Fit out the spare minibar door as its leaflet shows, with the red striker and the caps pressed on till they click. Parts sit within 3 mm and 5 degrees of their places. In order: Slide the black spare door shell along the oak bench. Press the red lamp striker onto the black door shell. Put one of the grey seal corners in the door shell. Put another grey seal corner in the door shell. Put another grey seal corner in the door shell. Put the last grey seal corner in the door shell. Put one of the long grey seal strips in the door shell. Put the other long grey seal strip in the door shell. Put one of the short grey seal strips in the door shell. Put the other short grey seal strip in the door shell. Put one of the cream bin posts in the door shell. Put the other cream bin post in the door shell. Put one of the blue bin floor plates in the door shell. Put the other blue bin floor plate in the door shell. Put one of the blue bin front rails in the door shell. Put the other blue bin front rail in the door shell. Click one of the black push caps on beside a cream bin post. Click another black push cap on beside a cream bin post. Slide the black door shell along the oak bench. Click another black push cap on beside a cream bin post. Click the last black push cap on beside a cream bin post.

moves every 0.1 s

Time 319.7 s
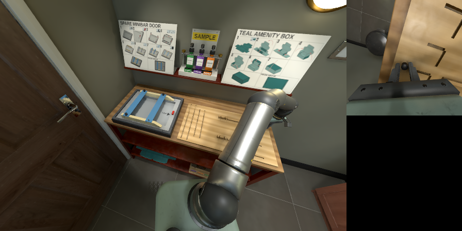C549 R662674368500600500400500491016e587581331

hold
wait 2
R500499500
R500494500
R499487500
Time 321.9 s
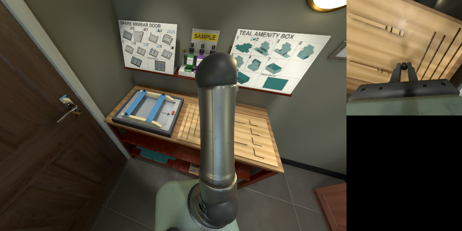C549 R570652372501600500400501491017e527540315

R437500502e472494484
R436500502e473495485
R437500503e474497486
R437501503e475499487
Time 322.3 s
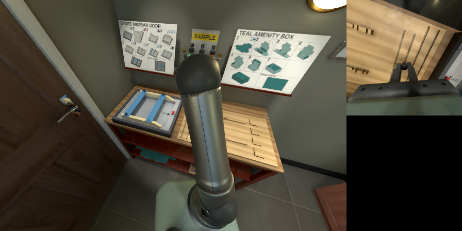C549 R542652373501600500400501491017e514538308

R437501503e476501488
R436500503e475502488
R437500503e475504490
R437500503e475506491
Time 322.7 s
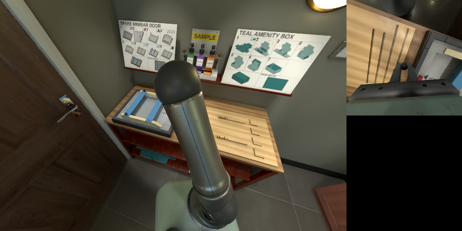C549 R513652374501600500400501491017e503540303

R437500503e475508492
R436500503e475509493
R437500503e475511494
R438500502e475513495
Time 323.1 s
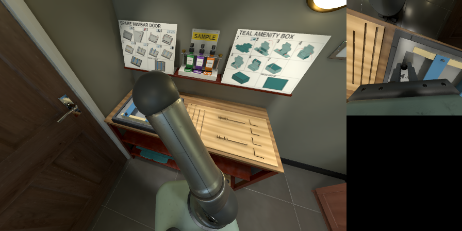C549 R485652376501600500400501491017e491544300

R442500502e477513496
R449500502e480513498
R458500502e484511499
R467500502e487510500
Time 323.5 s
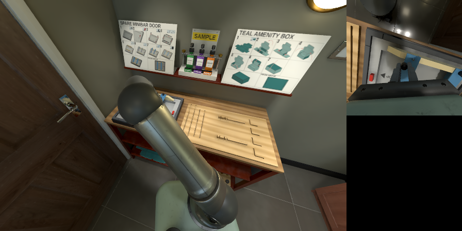C549 R466652376501600500400501491017e482550299

R477500501
R486501500
R494500500
hold
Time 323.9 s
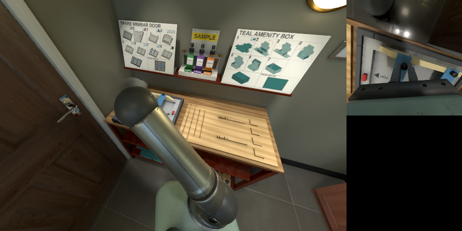C549 R458652376500600500400500491017e479552299

hold
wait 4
R500502496
R500504492
R500505493
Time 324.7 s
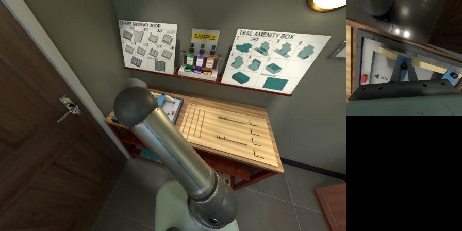C549 R459653375500600500400500491017e479552298

R500505496
R500504498
R500502499
R500502500
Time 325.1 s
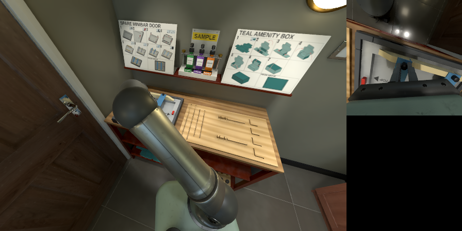C549 R459655374500600500400500491017e479552298

R500503500
R500504500
R500505500
R500507500
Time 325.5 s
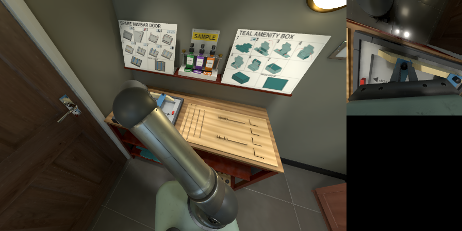C549 R459656374500600500400500491017e478552298

R500508500
R500507500
R500507500
hold
R500507500500500500500
R500503500
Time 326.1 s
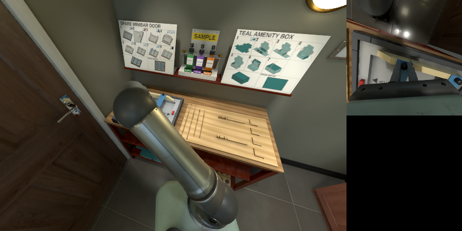C549 R458658374500600500400500491017e478553299

R500500500
R500499500
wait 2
R500499500500500500510
R500499500500500500508
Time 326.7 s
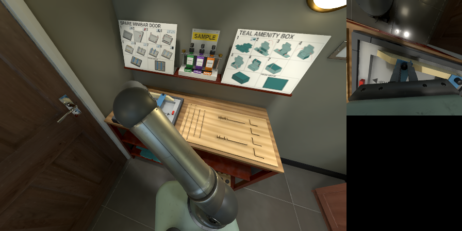C549 R459658374500600500400500491021e478553298

hold
hold
R500493500
R500482500
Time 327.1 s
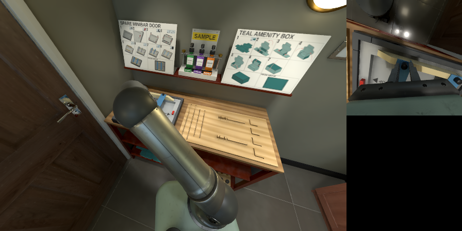C549 R459656374500600500400500491025e479552298

R505469499
R513457497e515480485
R526454493e522476482
R539459489e530472481
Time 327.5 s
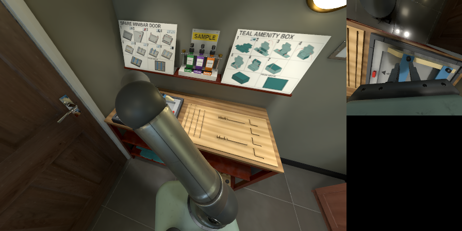C549 R463642373500600500400500491025e486544292

R550467487e535472481
R556475485e537474482
R558483484500500500525e538478483
R560489484
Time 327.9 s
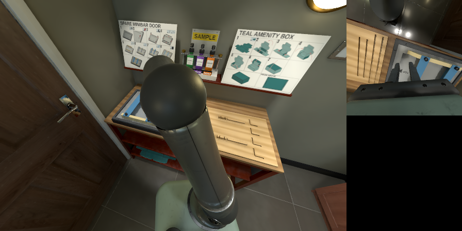C549 R489627366499600501400499491026e503532284

R562493484499500499500
R562496483
R561498483
R562499484
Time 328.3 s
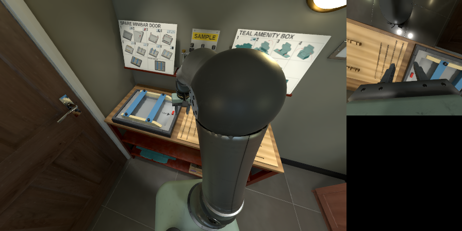C549 R513625359500600500400500491050e520525277

R562500484
R561500484
R558500485
R553500486
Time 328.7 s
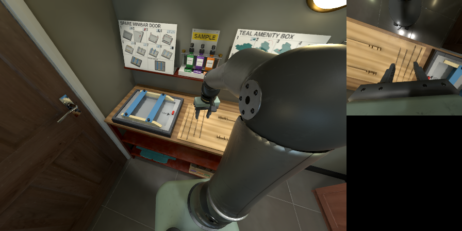C549 R543625351500600500400500491050e533523272

R545500488
R536500490
R527500493
R518500495
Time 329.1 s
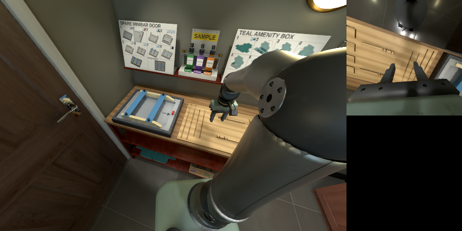C549 R560625346500600500400500491050e537523270

R510500497
hold
R501500500
hold
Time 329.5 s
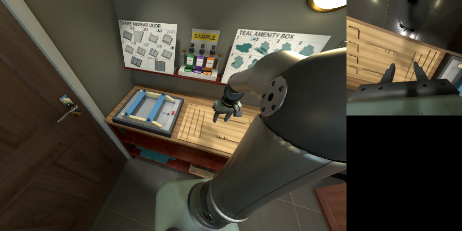C549 R562625345500600500400500491050e537523270

hold
hold
hold
hold
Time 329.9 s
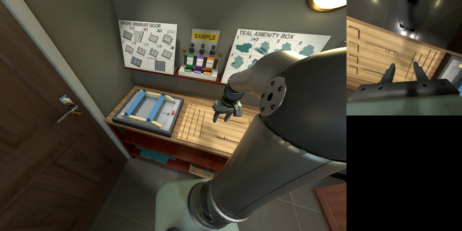C549 R562625346500600500400500491050e537523270

hold
hold
hold
hold
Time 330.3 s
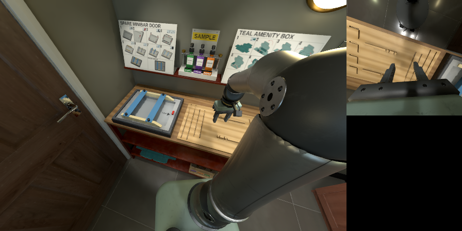C549 R562625346500600500400500491050e537523270

done
